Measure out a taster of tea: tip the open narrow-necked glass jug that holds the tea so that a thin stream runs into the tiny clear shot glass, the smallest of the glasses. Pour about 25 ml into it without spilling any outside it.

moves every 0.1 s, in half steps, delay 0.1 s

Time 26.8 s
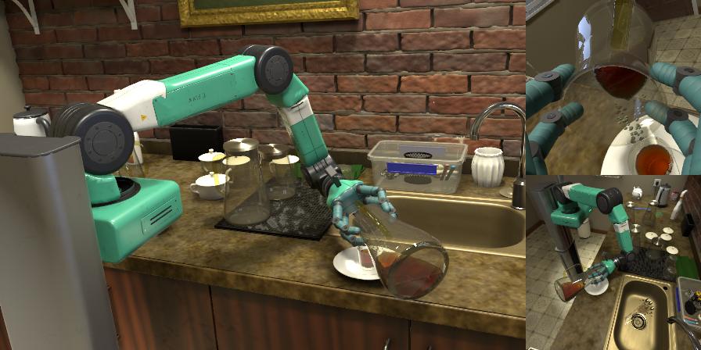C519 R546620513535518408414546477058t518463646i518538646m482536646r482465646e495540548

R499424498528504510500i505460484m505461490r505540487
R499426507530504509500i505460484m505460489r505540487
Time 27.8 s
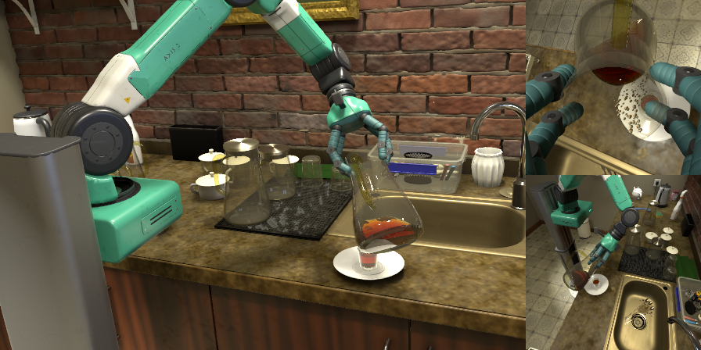C519 R544589523518573434407534513058t518463646i518538646m482536646r482464646e483496531

R490470549531512504500t499527492i505460484m505460488r505540486
R488476554531512504500i505460484m505460488r505540486
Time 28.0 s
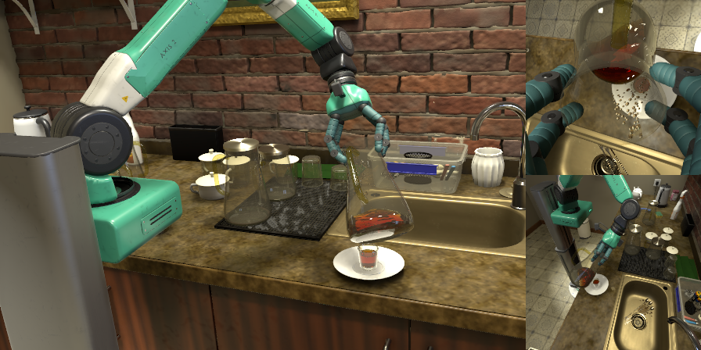C519 R543586528514581443407530520058t519463646i518538646m482536646r482464646e481493529

R486478559532512501500i505460484m505459488r505540486
R485484562532514501500i505460484m505460488r505540486
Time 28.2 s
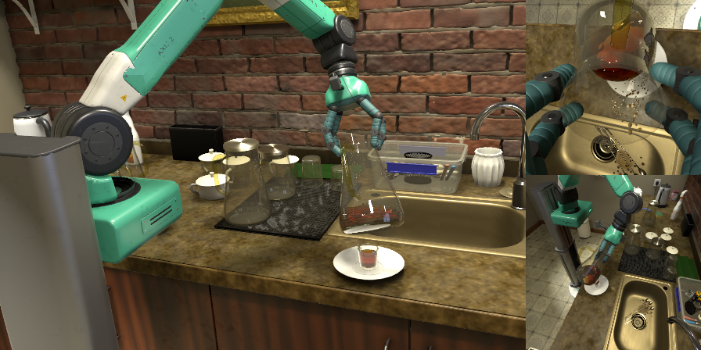C519 R541584533510588453407526528058t519463646i518538646m482536646r482465646e480491527

R486488564532514501500i505460484m505460488r505540486
R485492569532514501500i505460484m505460488r505540486
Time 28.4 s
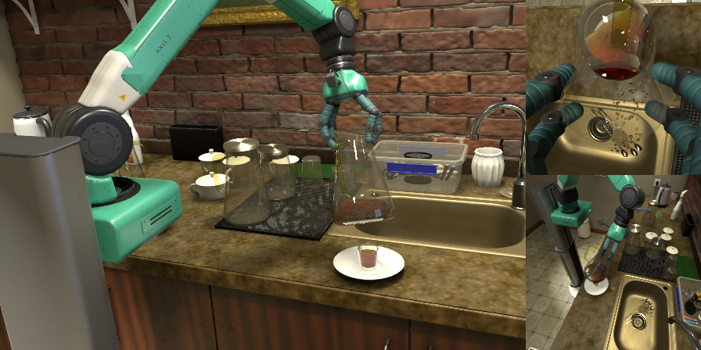C519 R540583540508593463409522535058t519463646i518538646m482536646r482465646e478489527

R484494572531514499500i505460484m505460488r505540486
R481496580530516497500i505460484m505460488r505540486
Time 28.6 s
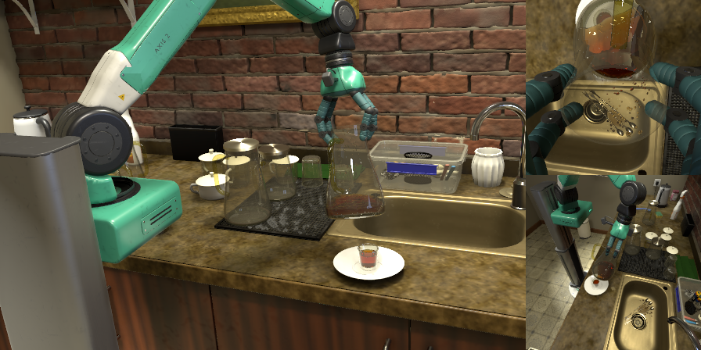C519 R539582547506597475411517542058t519463646i518538646m482536646r482465646e477489526

R482498586532516497500i505460484m505460488r505540486
R480502594531518495500i505460484m505460488r505540486
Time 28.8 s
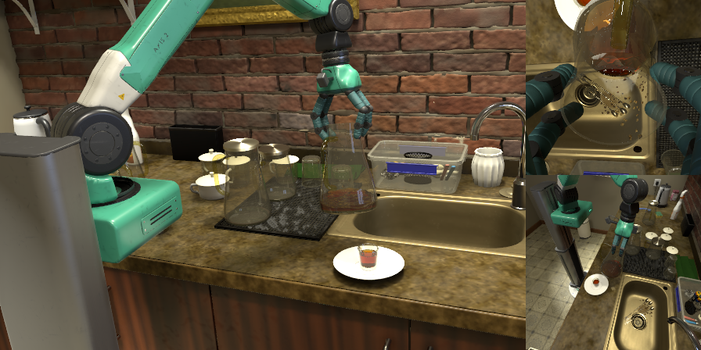C519 R537582556506599485413512549058t519463646i518538646m482536646r482465646e476488527

R478504600528520494500i505460484m505459488r505540486
R477504605523520497500i505460484m505460488r505540486
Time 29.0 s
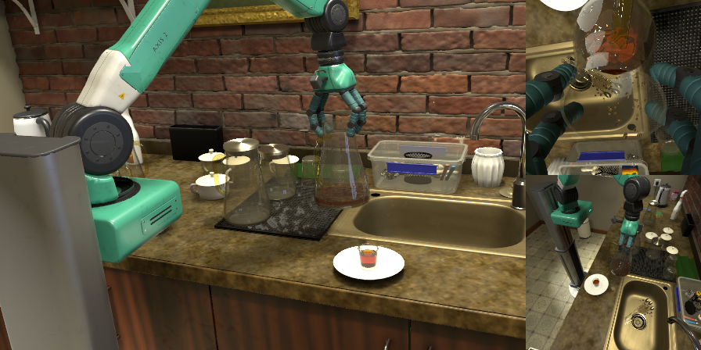C519 R536583563507600494416509553058t519463646i518538646m482536646r482465646e475488528

R479502609519520497500i505460484m505459488r505540486
R479502609512520496500i505460484m505459487r505540486
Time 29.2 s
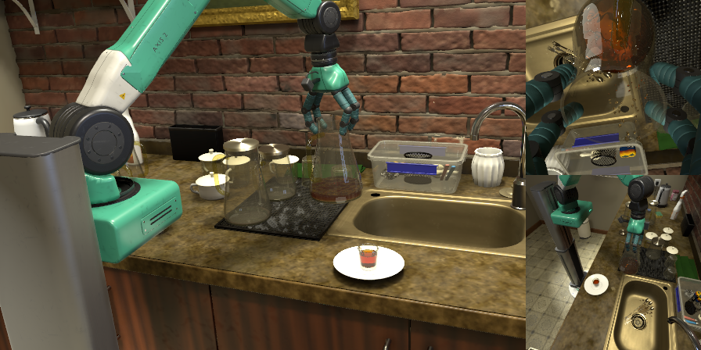C519 R533584577509600504421504561058t519463646i518538646m482536647r482464646e474489532

R479502609505520497500i505460484m505459487r505540486
R479508609502520499500i505460484m505459487r505540486
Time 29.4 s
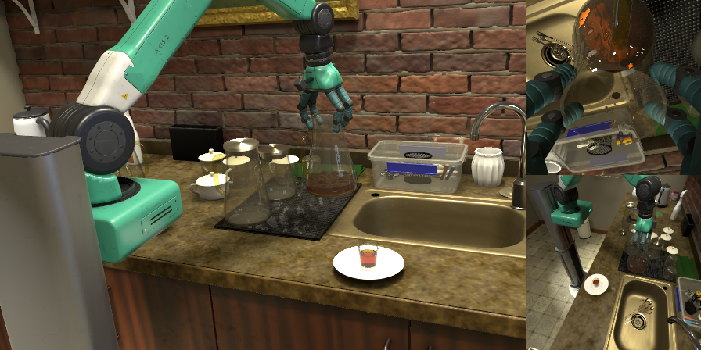C519 R531584588510599508426502567058t519463646i518538646m482536647r482464646e473491537

R479520606502518499500i505460484m505459487r505540486
R482540594502514499500i505460484m505459487r505540486
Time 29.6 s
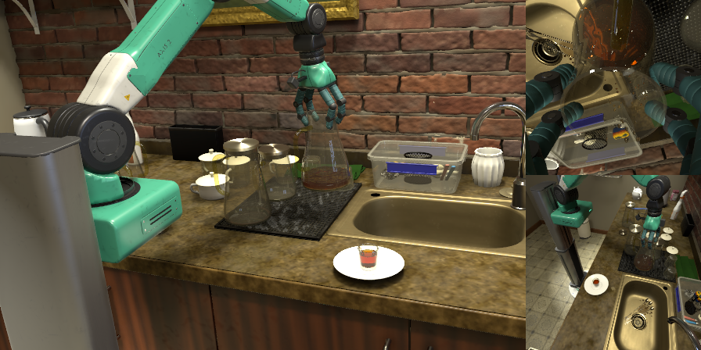C519 R529585599511599508431502572058t519463646i518538646m482536647r482464647e472496543

R486556576502510499500i505460484m505459487r505540486
R490562549500506500500i505460484m505459487r505540486
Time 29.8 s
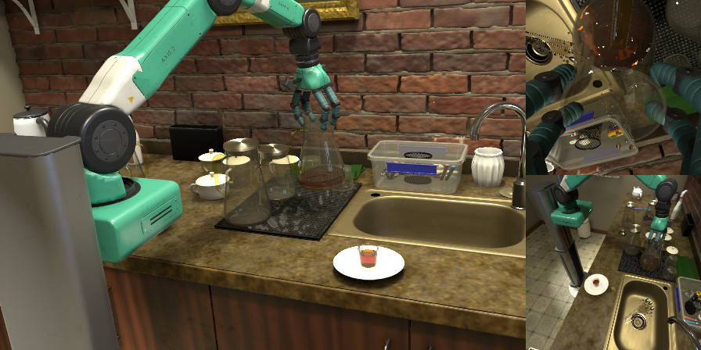C519 R527589610512599507435502576058t519463646i518538646m482536647r482464647e472503550

R495560525i505460484m505459487r505540485
R498546508i505460484m505459487r505540486
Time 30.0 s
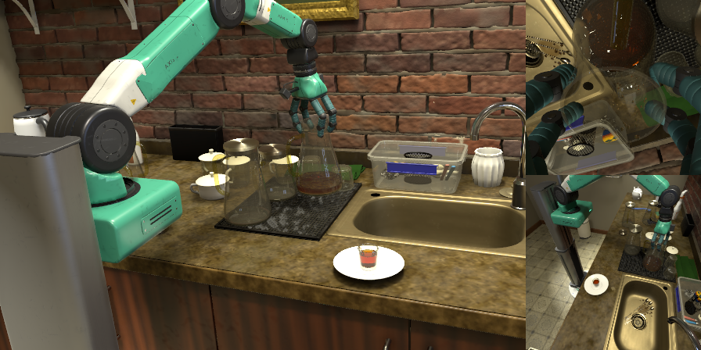C519 R526596616512599507437502578058t519463646i518538646m482536647r482464647e473510555

R500528500i505460484m505459487r505540486
R499512498i505460484m505459487r505540486
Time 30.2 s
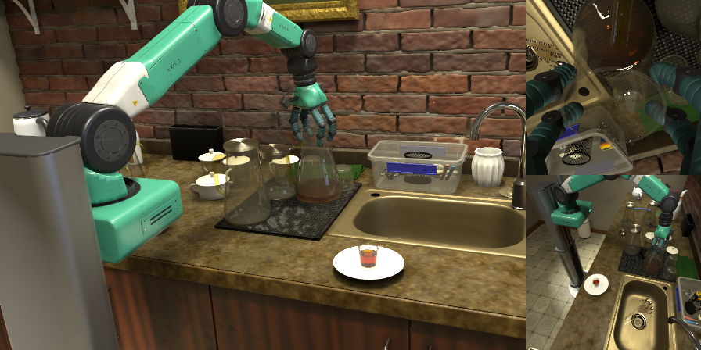C519 R526602617512599507437502578058t519463646i518538646m482536647r482464647e474514557

Ri505460484m505459487r505540485
Ri505460484m505460487r505540485
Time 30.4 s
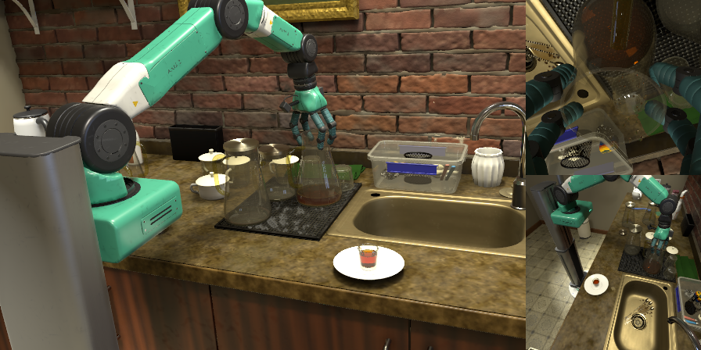C519 R526604617512599507437502578058t519463646i518538646m482536647r482464647e474514557

Ri505460484m505460487r505540485
Ri505460485m505460487r505540486
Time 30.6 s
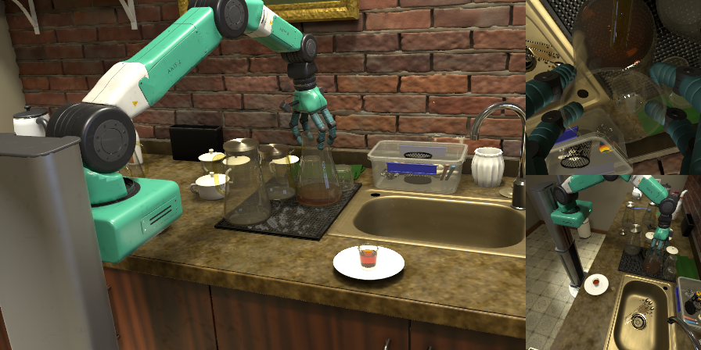C519 R526604617512599507437502578058t519463646i518538646m482536647r482464647e474514557

R499504498505500502500t499519495i503471491m503471493r503530492
Rt500506499i501491499m501491499r501509499
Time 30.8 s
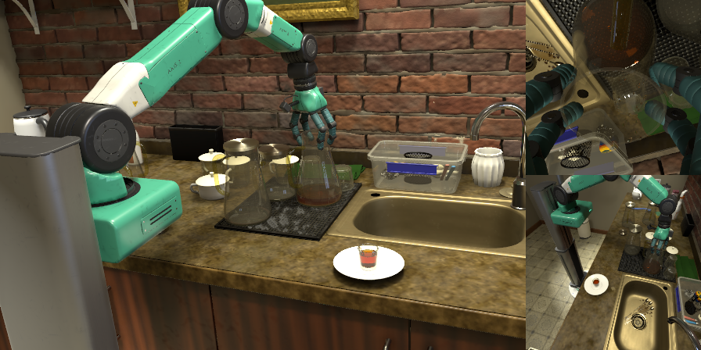C519 R526604617512599507437502578058t519463646i518538646m482536647r482464647e474514557

Rt500499500i500501500m500501500r500499500
Rt500497500i500503500m500503500r500497500
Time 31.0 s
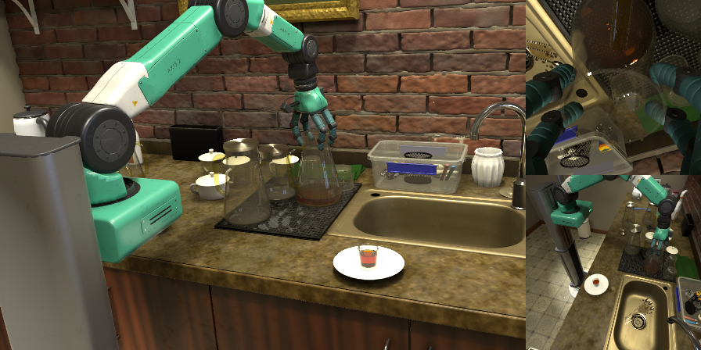C519 R526604617512599510437500578060t519462646i518538646m482536647r482464647e474513556

Rt500495500i500505500m500506500r500494500
Rt499490500i500510500m500511499r500489499
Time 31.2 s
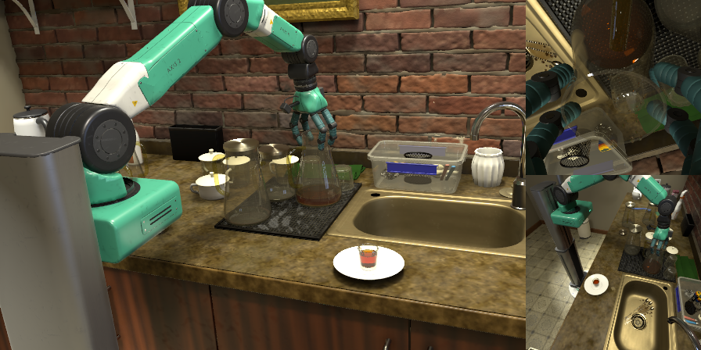C519 R526604617512599510437500578063t519461646i518540646m482538647r482462647e474513556

Rt499493500i500507500m500511499
Rt500496501m500506500r500495500
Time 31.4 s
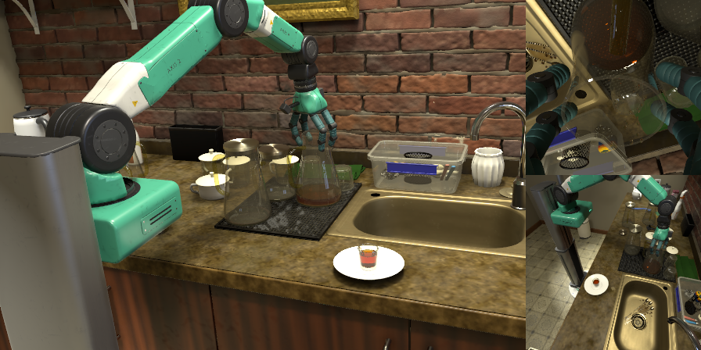C519 R525604617512599510437500578072t519456646i518544646m482543647r482457647e474513556

Rm500501500
Rm500498500
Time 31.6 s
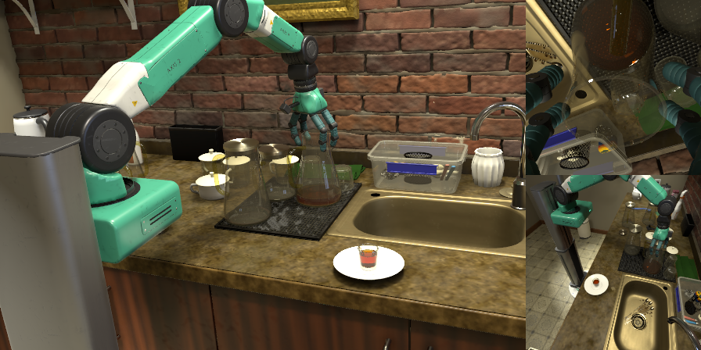C519 R525604617511599510437500578079t518452646i518548646m482549647r482452646e474513556

R500496500t500493500i500507501m500505500r500494500
R496486497503500496500i500508501m500507500r500493500
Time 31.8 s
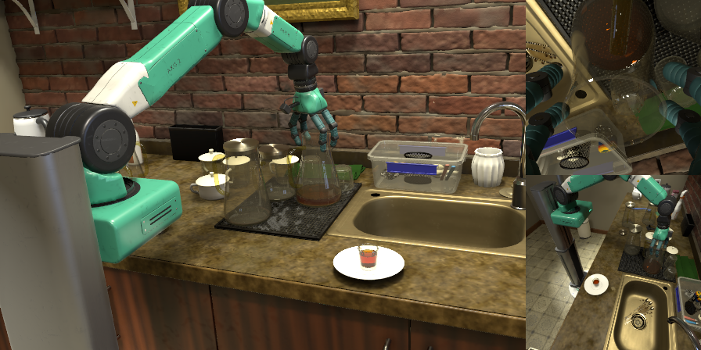C519 R526604617511599510437500578080t519452647i518548646m482549647r482452647e474513556

R490472494505500493500t500494500
R482452487508500489500r500497500
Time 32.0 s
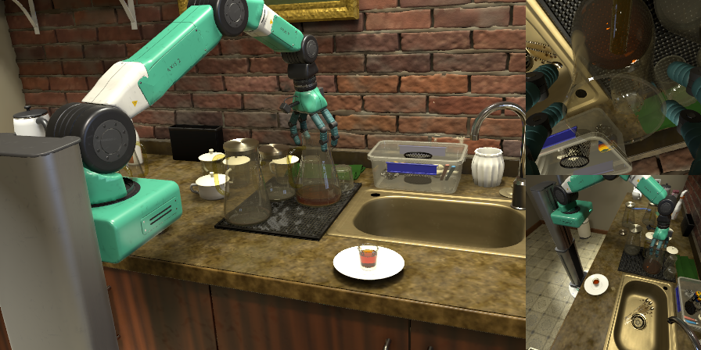C519 R525603616512599510437500578090t519447647i518553647m482553647r482447647e474512556

R476440481510500485500
R471432475510500485500
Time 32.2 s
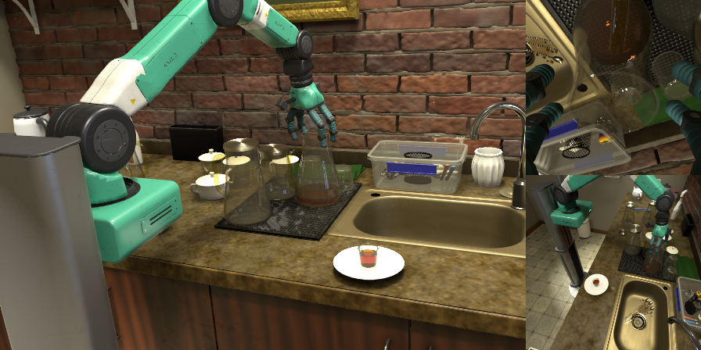C519 R524600616515598512437500578094t519445647i518555647m482555647r482446647e471506554

R463428470510500488500
R460428467
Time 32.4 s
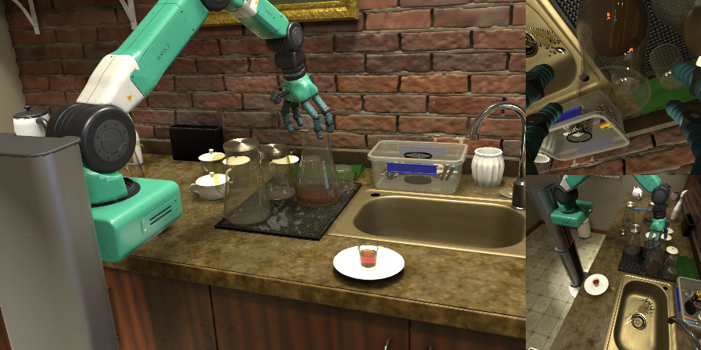C519 R521592613521596517437500578095t519445647i518555647m482555647r482445647e466497549

R459432465
R464446471500500500500
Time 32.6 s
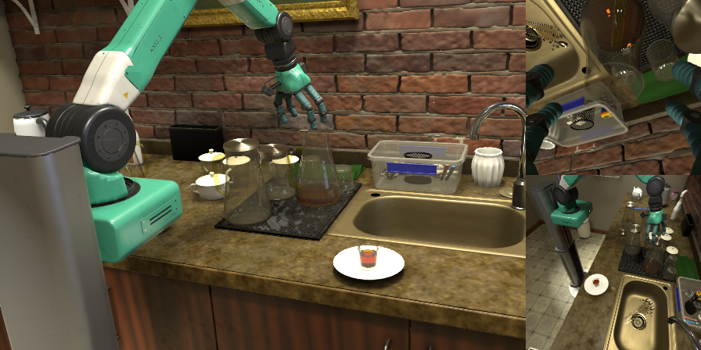C519 R518586611524595519437500578095t519445647i518555647m482555647r482445647e461489544

R473460478
R484478488
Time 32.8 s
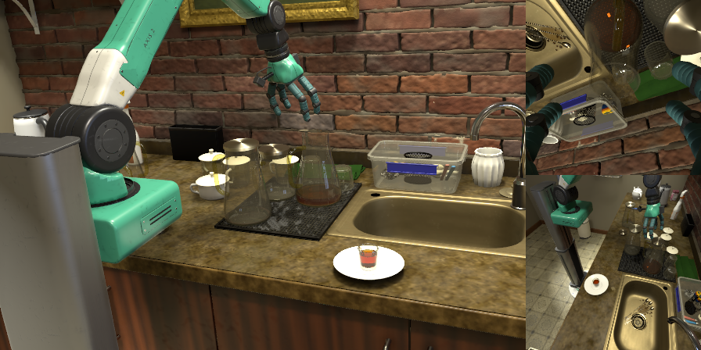C519 R513578607524595520437500578095t519445647i518555647m482555647r482445647e458484540

hold
hold
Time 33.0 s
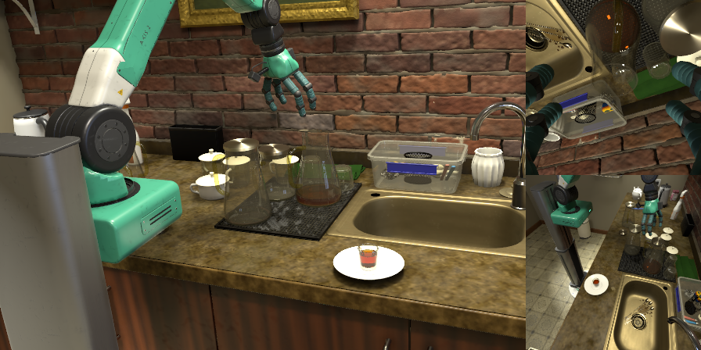C519 R511575605524595520437500578095t519445647i518555647m482555647r482445647e456482538

hold
hold
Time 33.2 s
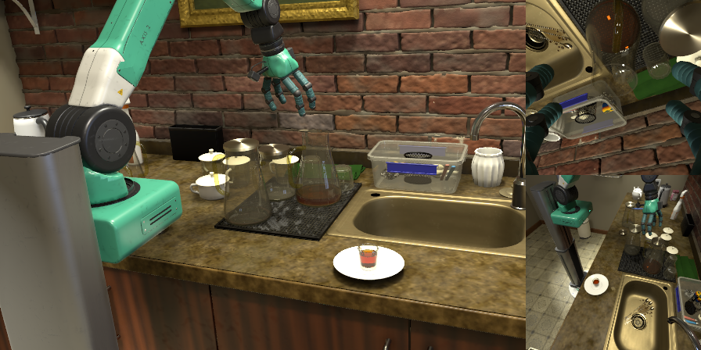C519 R511575605524595519437500578095t519445647i518555647m482555647r482445647e456482538

hold
hold
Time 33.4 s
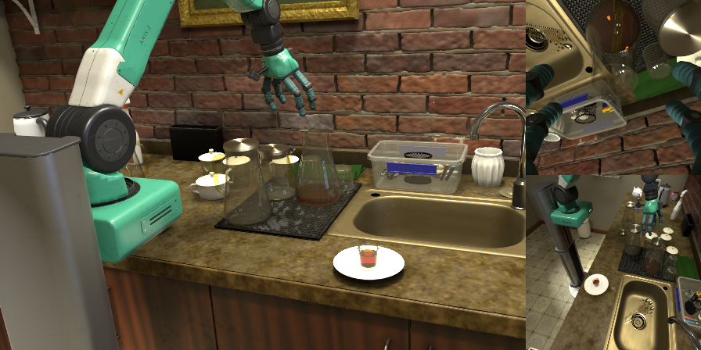C519 R511575605524595519437500578095t519445647i518555647m482555647r482445647e456482539

hold
hold
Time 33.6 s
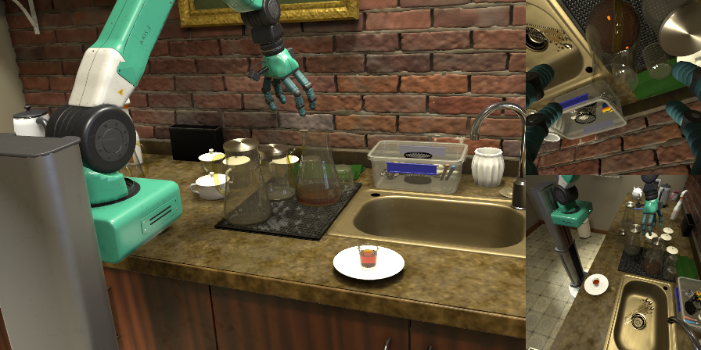C519 R511576605524595519437500578095t519445647i518555647m482555647r482445647e456482539

hold
hold
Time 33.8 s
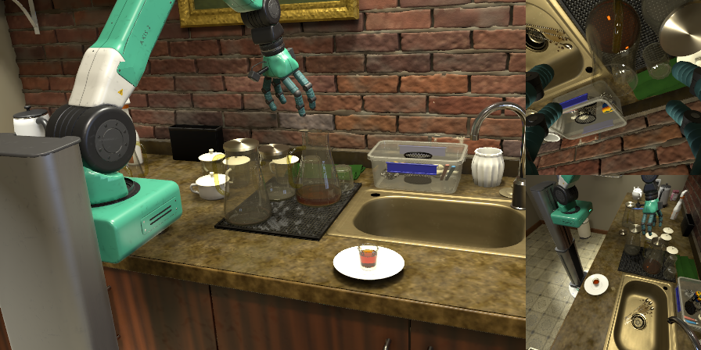C519 R511576605524595519437500578095t519445647i518555647m482555647r482445647e456482539

hold
hold
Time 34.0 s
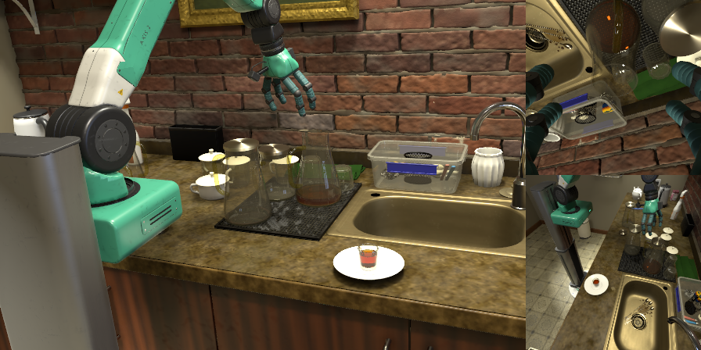C519 R511576605524595519437500578095t519445647i518555647m482555647r482445647e456482539

hold
hold
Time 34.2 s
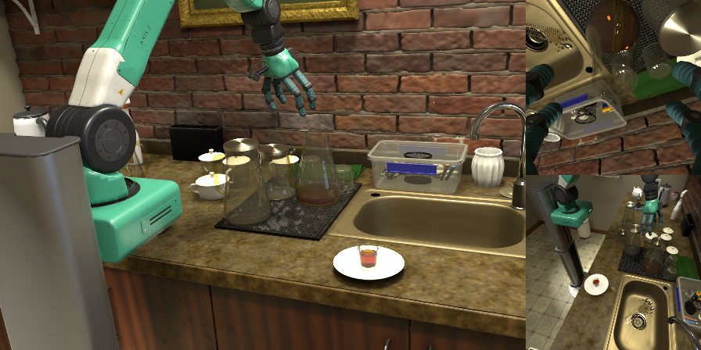C519 R511576605524595519437500578095t519445647i518555647m482555647r482445647e456482539

hold
hold
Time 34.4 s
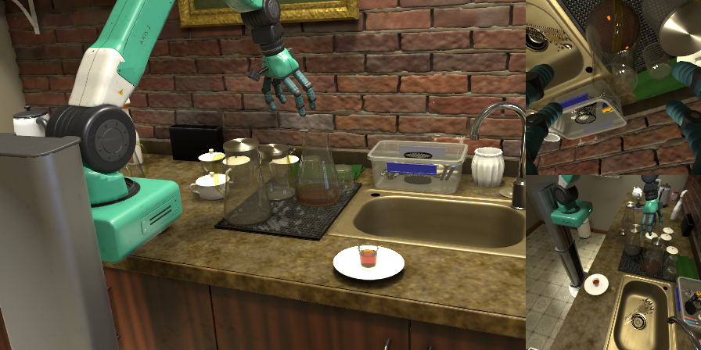C519 R511576605524595519437500578095t519445647i518555647m482555647r482445647e456482539

hold
hold
